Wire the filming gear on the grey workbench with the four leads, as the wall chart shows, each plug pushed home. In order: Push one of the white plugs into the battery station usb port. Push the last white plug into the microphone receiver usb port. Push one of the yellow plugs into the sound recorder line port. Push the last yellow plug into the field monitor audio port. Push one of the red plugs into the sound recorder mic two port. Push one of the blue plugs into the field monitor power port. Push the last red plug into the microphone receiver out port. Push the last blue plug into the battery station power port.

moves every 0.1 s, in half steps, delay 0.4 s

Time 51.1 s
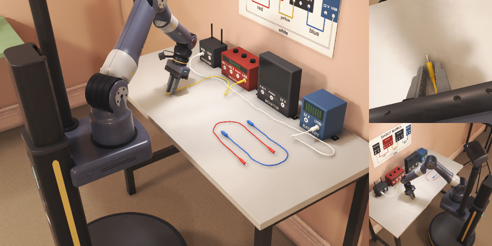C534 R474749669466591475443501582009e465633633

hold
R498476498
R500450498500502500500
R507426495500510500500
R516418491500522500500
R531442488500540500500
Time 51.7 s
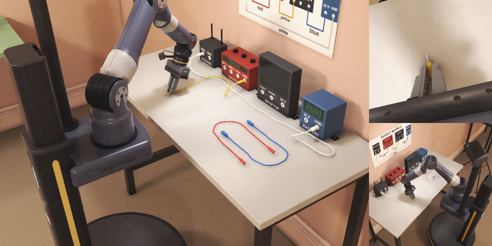C534 R474747669466591475443501582008e465632633

R544478484500554500500
R551496482500562502500
R551498482502564500500
R552498484502564498500
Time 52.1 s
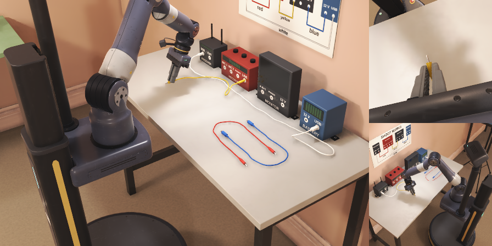C534 R477732667462591482458501591008e464623624

R555498482500564498500
R555498482500562500500
R555498482500562500500
R555498482500564498500
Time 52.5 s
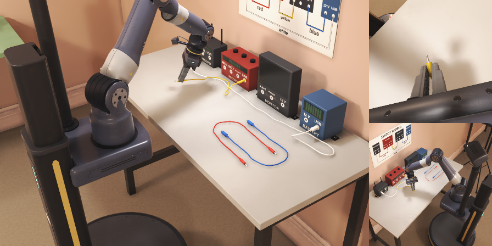C534 R489732664458591502505500600008e471621616

R555500482500562498500
R557498483500564500500
R559498481500564500500
R559498481500564498500
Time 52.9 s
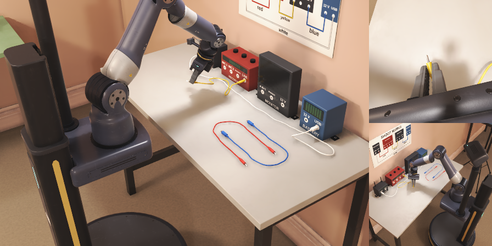C534 R501732660464591521551500586008e475619609

R557498481500562498500
R557498479500562498500
R560500477500564500500
R560498477500564500500
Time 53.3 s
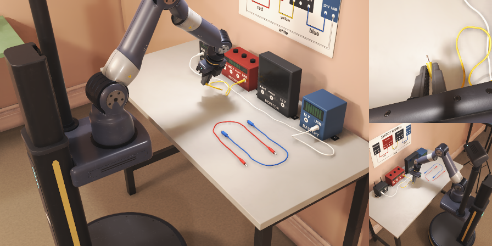C534 R514732656478591536586500552008e478617603

R560498477500564498500
R560498477500564498500
R560498475500562500500
R558498475500562500500
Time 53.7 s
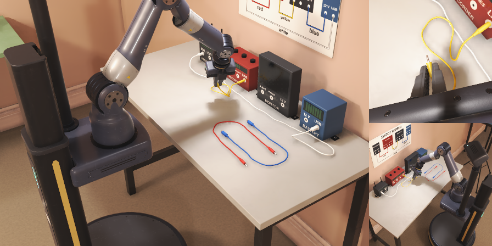C534 R527732652497591542600500506008e479616598

R558498473500564498500
R558498473500564498500
R558500473500564500500
R559510479500558500500
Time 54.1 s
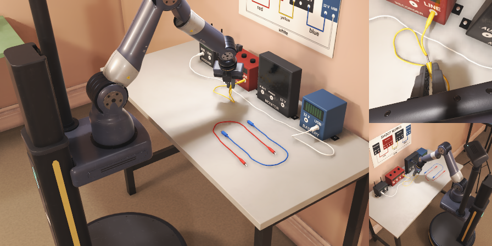C534 R541732646517591538591500459008e479616597

R559522490500548498500
R547530499500530498500
R529530508500512500500
R513518507
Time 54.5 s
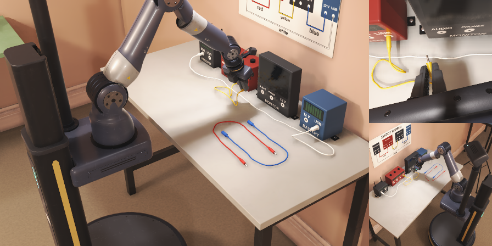C534 R553733641533591527563500423008e482618598

hold
hold
hold
hold
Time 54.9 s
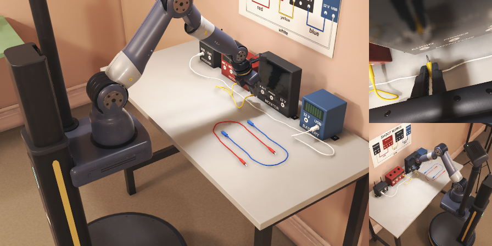C534 R561739642536591522552500415008e487624601

hold
R505500503
R513500507
R516500509
R516498509
R514498509
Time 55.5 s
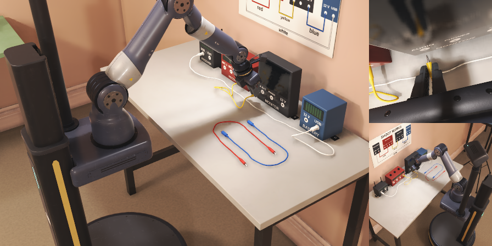C534 R561739642536591522552500415008e488625602

R516498509
R518498510
R520496510
R520496510
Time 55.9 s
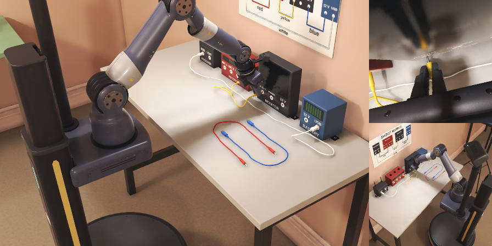C534 R564739644536591522552500415008e489627603

R513498507
R506498501
R498498498
R497498495
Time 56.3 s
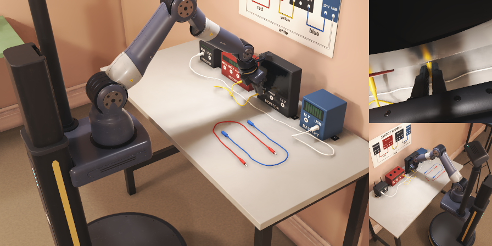C534 R566739645534592521552500415008e490629603

hold
hold
R498498498500500500515
R498498498500500500514
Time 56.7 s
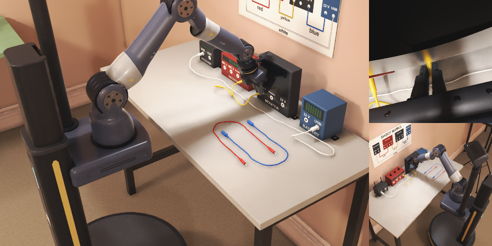C534 R566739645536591522552500415008e490628603

hold
R498498498
hold
hold
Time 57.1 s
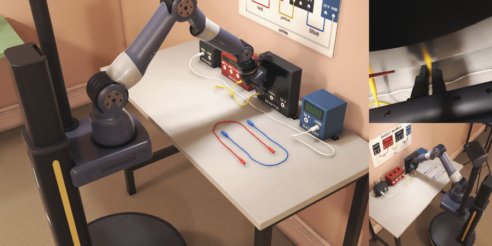C534 R566739645536591522552500415016e490628603

R492480490500502500504
R484462478500508500508
R483462452500524500500
R490472427500540500500
R498484410500554500500
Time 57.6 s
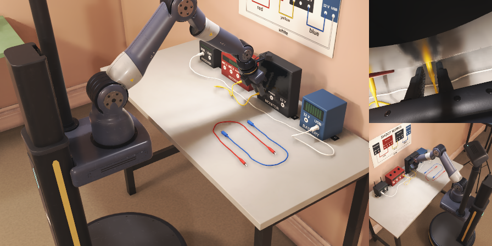C534 R566739645536591522552500415022e489626602

R501496404500560500500
R501502402500562500500
R501502402498560500500
R503502403498562500500
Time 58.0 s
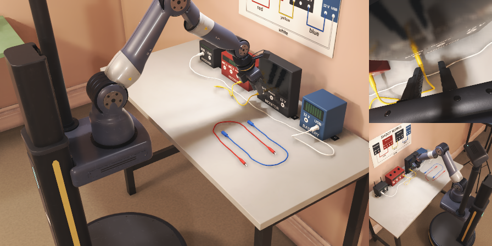C534 R563732636539591516537500407030e485621598

R501504404500562500500
R499504404500562500500
R499502404500562500500
R499502404500562500500
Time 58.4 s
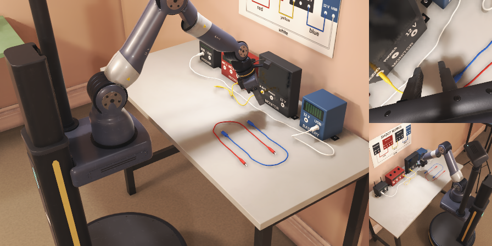C534 R563732615542591497492500400030e484618593

R498502408498560500500
R497502416498556500500
R497500424500550500500
R497500442500538500500
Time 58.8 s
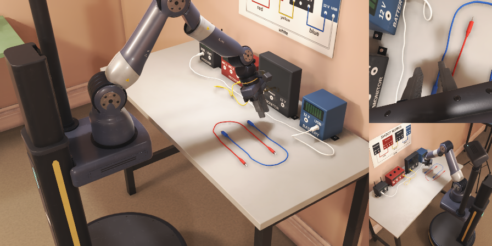C534 R564733591535591476443500418030e487619587

R498500461498524500500
R498500481498512500500
hold
R498498500
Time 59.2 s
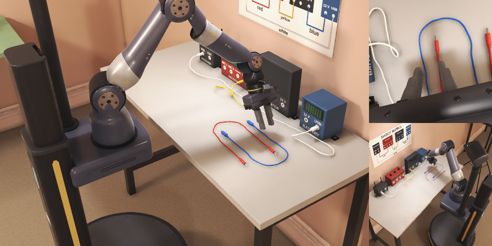C534 R563733573522591464415500447030e490621582

hold
hold
hold
hold
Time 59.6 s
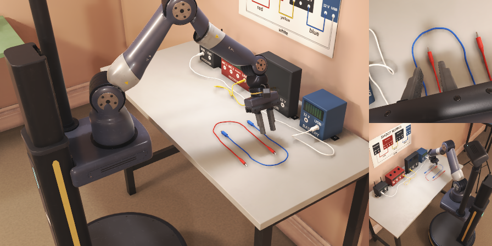C534 R563733570519590462411500454030e491621581

R498500502
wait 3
R504516491
R510534482502500500500
R513546476
R511552474
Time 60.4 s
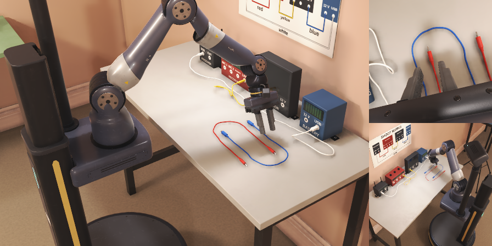C534 R563734570520590462411500454030e491621582

R508546479
R505536487
R503520495
R500510498
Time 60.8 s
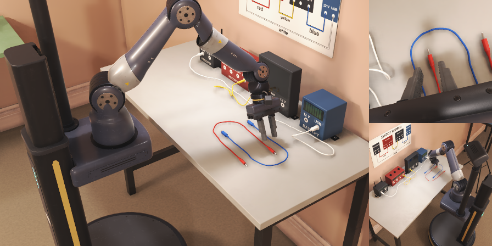C534 R564740567519591463411500454030e495625580

hold
hold
R498498500500500500470
hold
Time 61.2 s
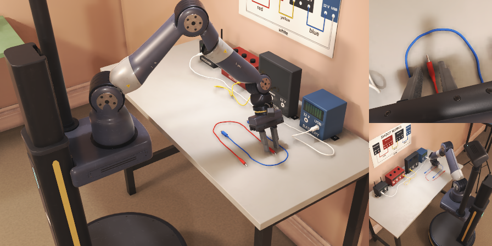C534 R566749564519591463411500454030e500630579

hold
hold
hold
hold
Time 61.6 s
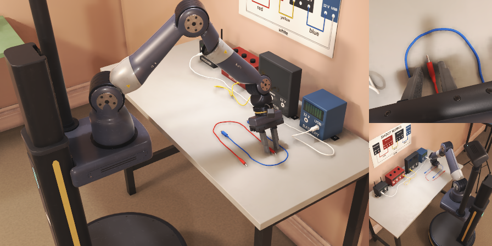C534 R566749564519591463411500454025e500631579

hold
hold
R498476500
R498450502500498500500
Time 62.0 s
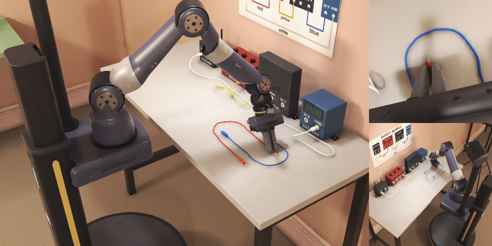C534 R566749564519591463411500454008e500631579

R493428513500494500500
R488422530500488500500
R476442567500474500500
R470474600500460500500
R464492619500454500500
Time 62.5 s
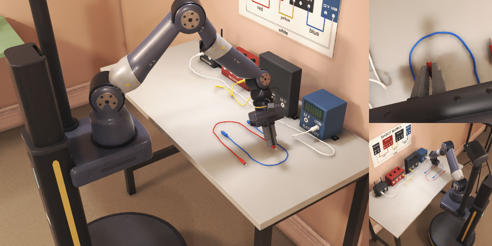C534 R566740565520591463412500452008e495625579

R461498621500452500500
R462498619502452500500
R461498621502452500500
R461500623502452500500
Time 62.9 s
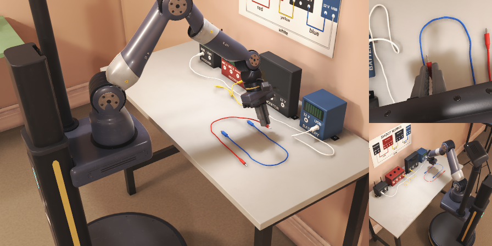C534 R560732585529590469428500431008e486617587

R461500621500452500500
R459500620500452500500
R459498622502452502500
R459498622502452502500
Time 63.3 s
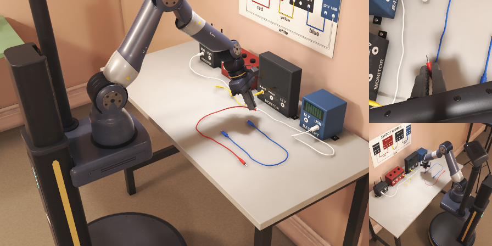C534 R553731609538590480454500411008e480615594

R459500620502452500500
R459500624502452500500
R459498622502452500500
R459498620502452500500
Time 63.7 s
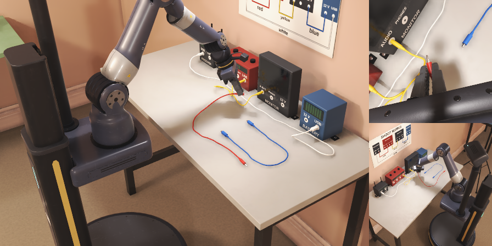C534 R545731636542591495488500401008e474615603

R460500618502454500500
R472512611500458500500
R487522593500466500500
R504530560502480500500
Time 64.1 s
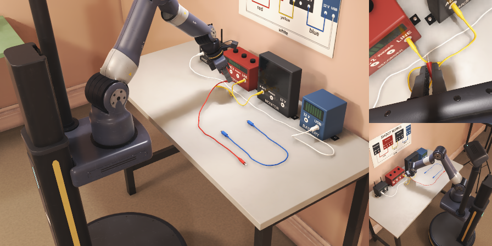C534 R535731666540591512529500404008e470619614

R514528529
R513516509
R504504499
hold
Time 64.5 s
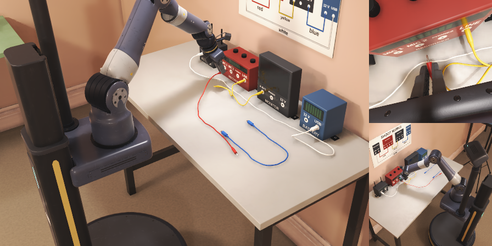C534 R531736687536591521552500414008e471627624

hold
hold
hold
hold
R501496496
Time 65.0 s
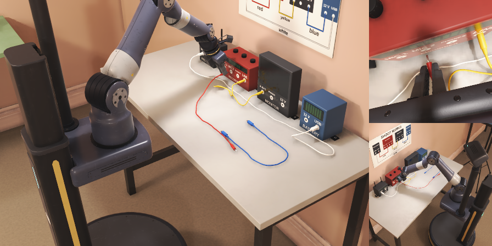C534 R533738688536591522552500414008e472629625

hold
R499498496
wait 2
R505500503500498500500
R513502509
R516500509
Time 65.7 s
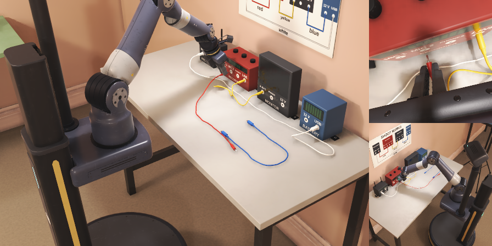C534 R533738688536591522552500414008e472629625

R515498507
R515498507
R518498510
R518498510
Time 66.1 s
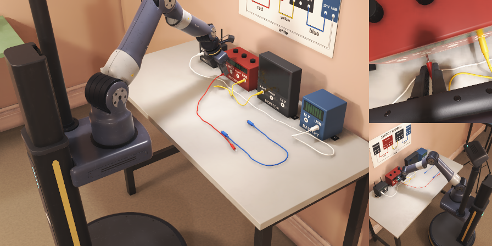C534 R535739690536591522552500415008e474631626

R520496510
R518496510
hold
R506496501
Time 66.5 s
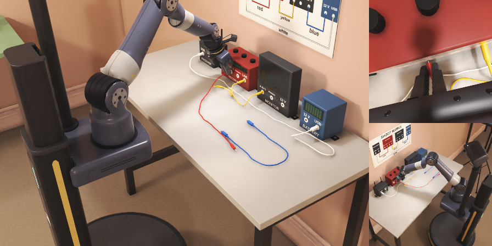C534 R537739691534592521552500415008e475633627

R498496498
hold
R499498496
hold
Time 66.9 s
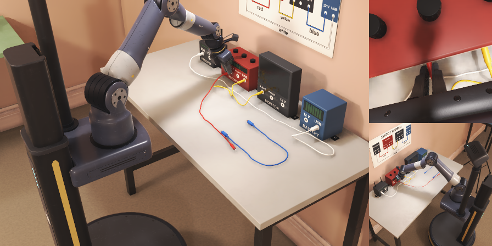C534 R538739691535591521553500415008e475633627

hold
R499498496500500500514
hold
R498496498
hold
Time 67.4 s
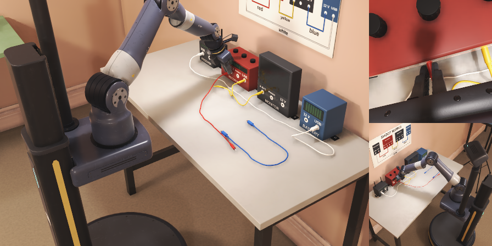C534 R538739691536591522553500415008e475632627

hold
hold
R492480490500498500504
R489464475500494500508
R495460446500480500500
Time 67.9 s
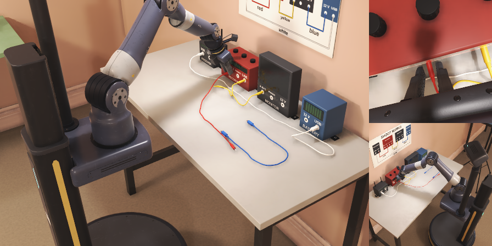C534 R538739691536591522553500415022e475632626

R506470420500464500500
R517484407500454500500
R522496402500450500500
R523502405500450500500
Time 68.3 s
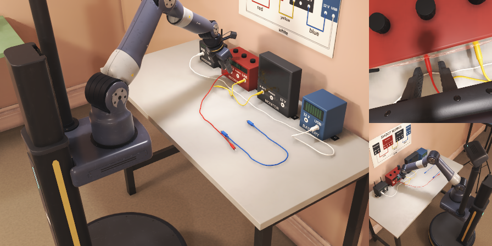C534 R537733685534591525559500419030e473626621

R524502403500450500500
R525502399500448500500
R528502391500444500500
R527504385500440500500
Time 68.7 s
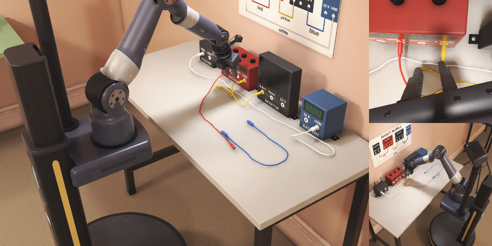C534 R540731667525591534581500441030e476620610

R527504385500440500500
R527502385500440500500
R528504383498440500500
R527502387498442500500
